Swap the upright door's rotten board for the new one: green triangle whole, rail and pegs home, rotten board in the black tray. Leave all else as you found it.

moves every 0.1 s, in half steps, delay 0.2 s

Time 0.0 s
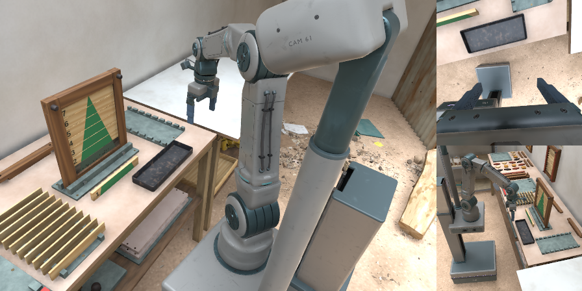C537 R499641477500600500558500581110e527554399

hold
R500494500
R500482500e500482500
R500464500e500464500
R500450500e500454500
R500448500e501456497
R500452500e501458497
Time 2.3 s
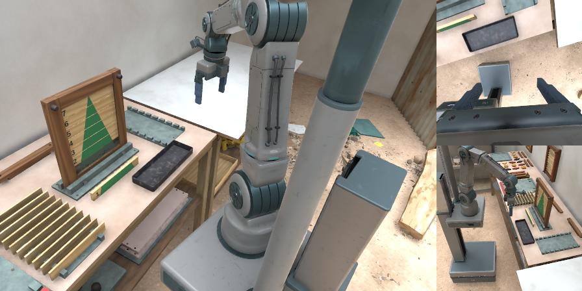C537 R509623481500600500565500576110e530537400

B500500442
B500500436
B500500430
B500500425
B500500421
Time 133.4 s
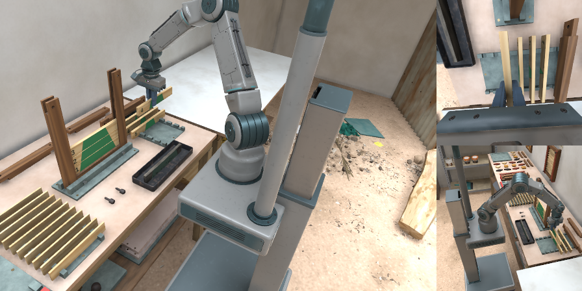C537 R446666538500600500411500546011e506556500

R500388500
R499388498
R494388490
R486392480
R473402464
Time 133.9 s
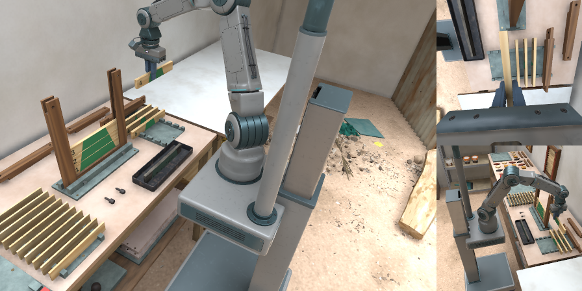C537 R446636538500600500411500546011e512547489

R463416446
R452436427
R443456415
R439476410
R438488408500502500500
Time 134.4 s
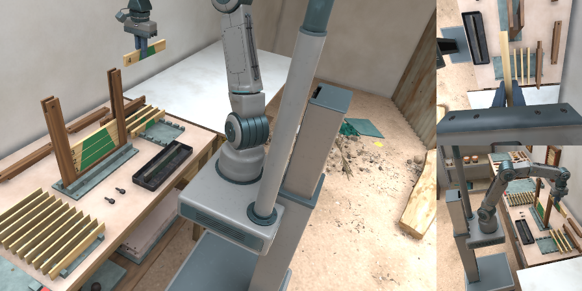C537 R438612527500600500411500546011e512543480

R437494407
R436496405
R437496407
R439498406
R442498403
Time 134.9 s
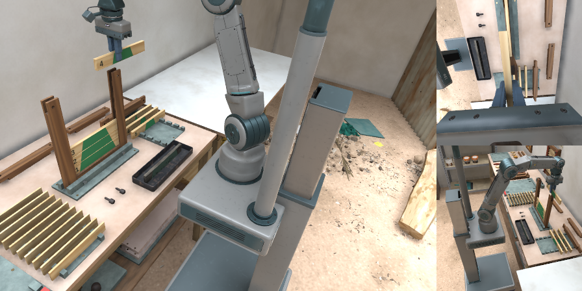C537 R421608502500600500412500547011e504544475

R446500401
R450506406
R455514414e460518490
R471528443
R488536475
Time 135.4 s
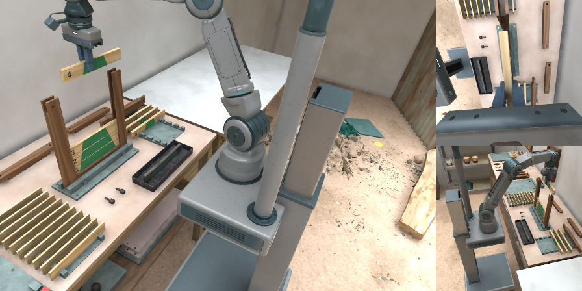C537 R406608477500600500412500547011e493547471

R498534494
R500524500
hold
R503504501
hold
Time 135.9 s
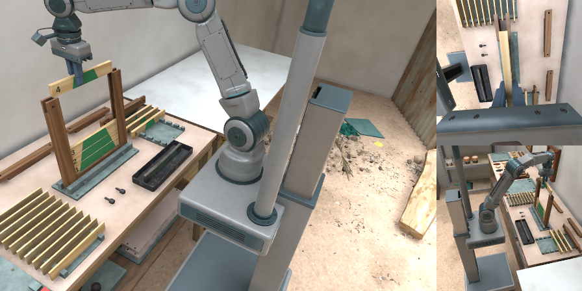C537 R401616469500600499411500547012e489550471

hold
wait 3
R506504498
hold
hold
R502502499
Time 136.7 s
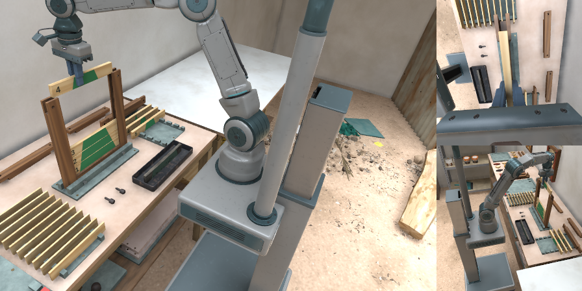C537 R402617469499600500411499546012e490549471

hold
hold
hold
R503520503505500496500
R502540506510500494500
R501546504510500494500
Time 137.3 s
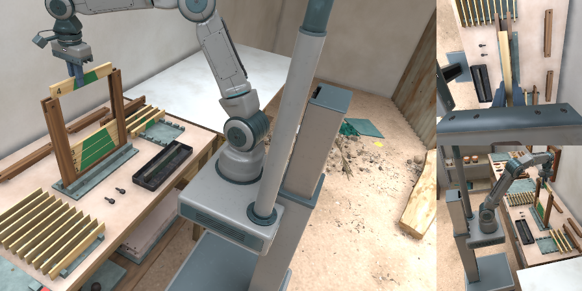C537 R402617469500600500411500546011e489549471

R500536500
R499522498504500499500
R497512493
R497514493496500501500
R499520498493500505500
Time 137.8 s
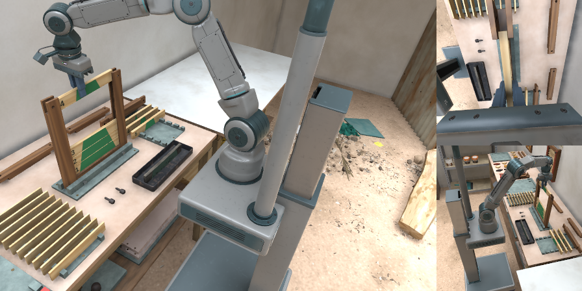C537 R402626469504600507411500546011e486551470

R502540499491500506500
R501556502491500504500
R501572502
R501582502496500501500
R500588500
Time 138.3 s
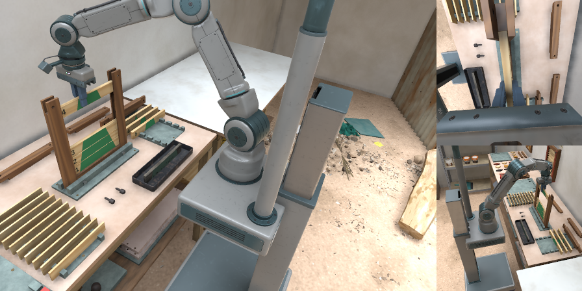C537 R402638469501600500411501546012e485553474

R500588500
R498580501
R498566501
R501548502
R500532500
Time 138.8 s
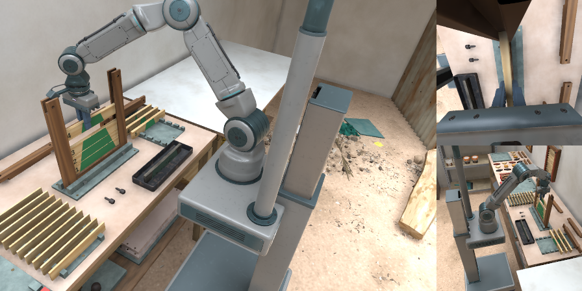C537 R402660469500600499411500546012e478559477

R500516500
hold
hold
R500500500500500500521
hold
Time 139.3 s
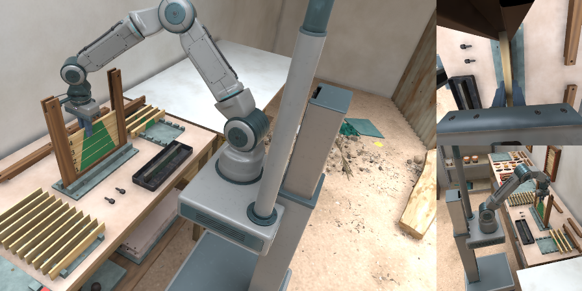C537 R402664469500600500411500546011e476560477

hold
hold
R500494500
R500464500
R504432499
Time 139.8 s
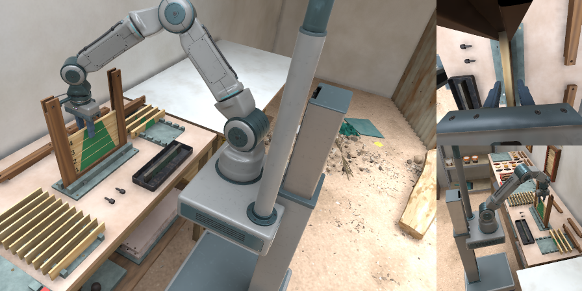C537 R402664469500600500411500546033e476560477

R520424492
R542440486
R572466491
R598486504
R609500530
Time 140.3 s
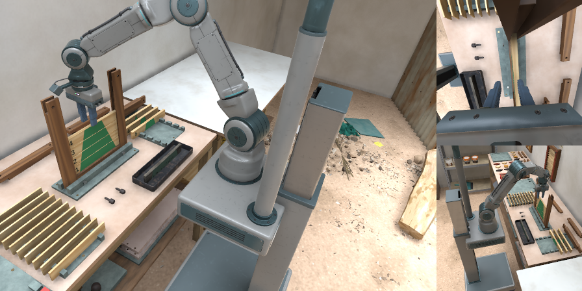C537 R410649467500600500411500546033e488551473

R601506553500500500494
R589514572
R580520582499500498500
R567526592e534496525
R555532596
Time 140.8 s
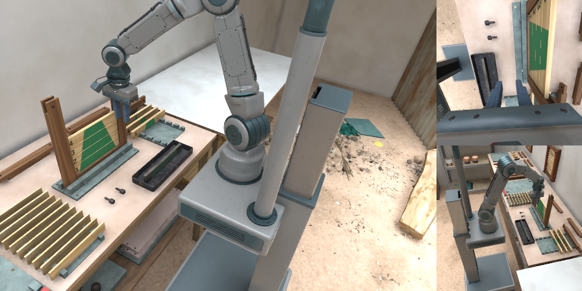C537 R435651481500600500411500546027e507542471

R551536600
R544536601
R529538605
R510542608
R488546606
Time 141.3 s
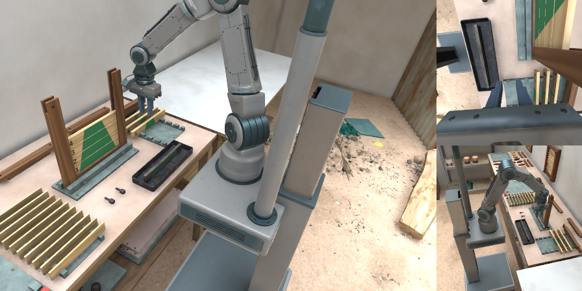C537 R448659504500600500411500546027e510543479

R472546602
R459546598
R456546595
R459540581
R467530563
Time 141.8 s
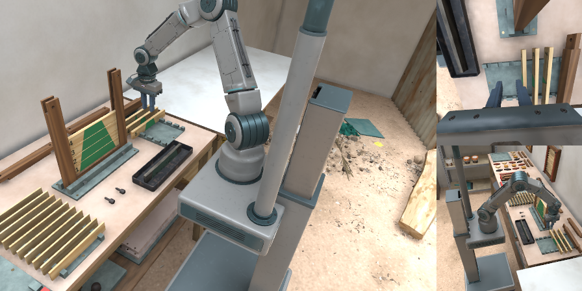C537 R442673534500600500411501546027e502559502

R481516533
R494506511
hold
hold
hold
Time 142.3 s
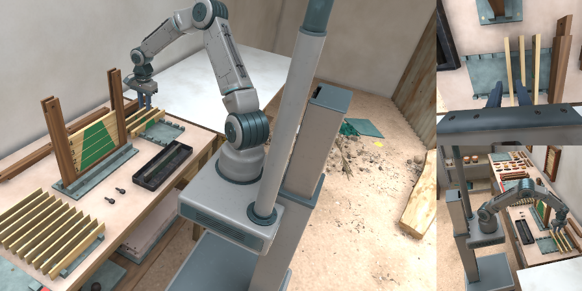C537 R437677543500600500411500546027e498566508

R498532501
R498568501
R498592501
R498592501
R500582500
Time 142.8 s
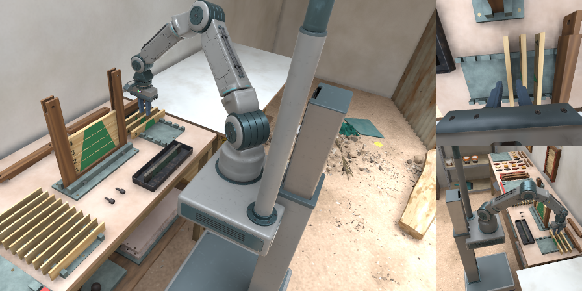C537 R437689543500600500411500546027e494571511

R499566498
R500536500
R500512500
hold
R502500499500500500474
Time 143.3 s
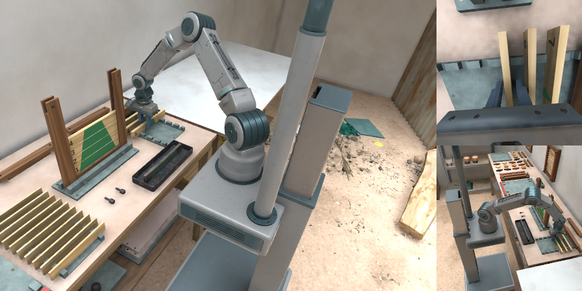C537 R437703543500600500411500546027e490579515

hold
hold
hold
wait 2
R500464500
R500428500
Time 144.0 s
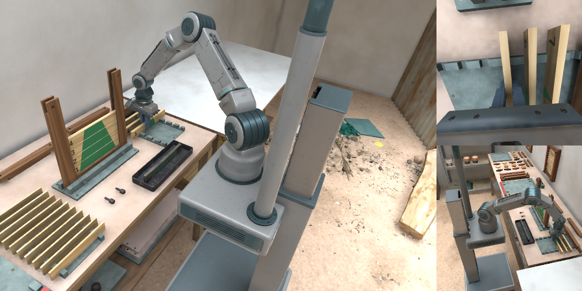C537 R437703543500600500411500546011e490579515

R500400500
R500392500
R498386501
R500386500
R500386500
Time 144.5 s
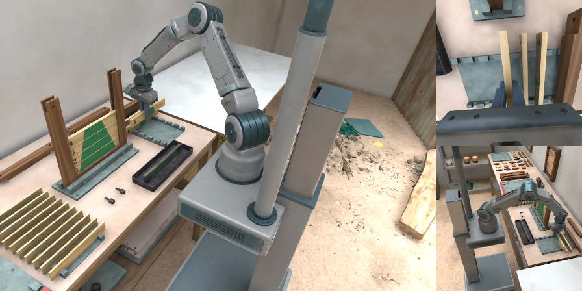C537 R437681543500600500411500546011e497566508

R500388500
R500388500
R500388500
R500386500
R499388498
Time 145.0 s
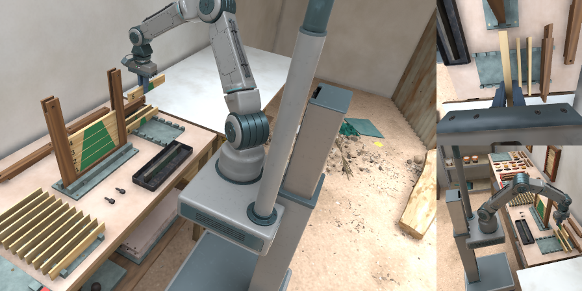C537 R437654543500600500411500546011e504557500

R496390491
R489392478
R481402458
R474414439
R466436421
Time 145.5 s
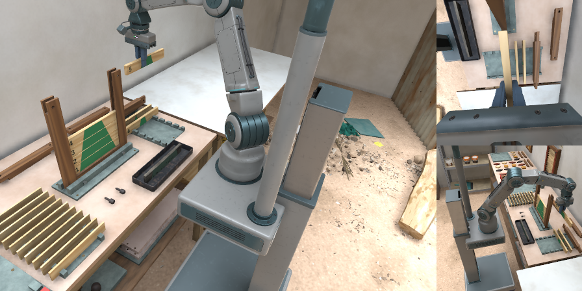C537 R436625541500600500411500546011e507550492

R459454409e494488468
R456474401
R456488399
R454496396
R452496396
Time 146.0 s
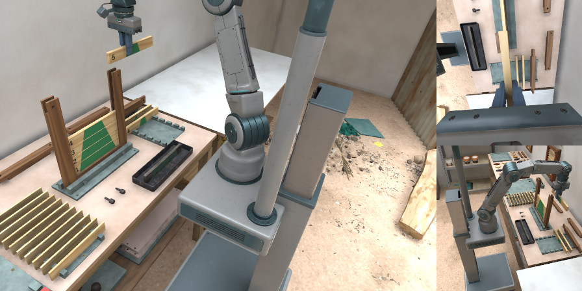C537 R425609517500600500411500546011e505546481

R453496398
R453496398
R453498398
R451500399
R453506403
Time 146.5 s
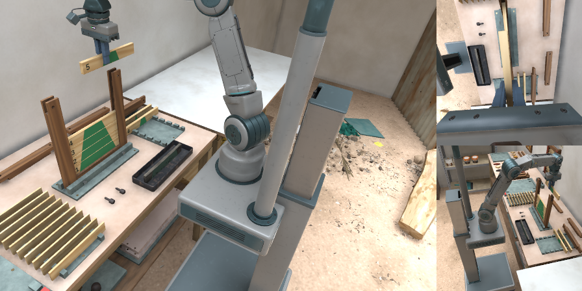C537 R414608493500600500411500546011e500546475

R457514414
R472528445
R488538475
R498534494
R500522500
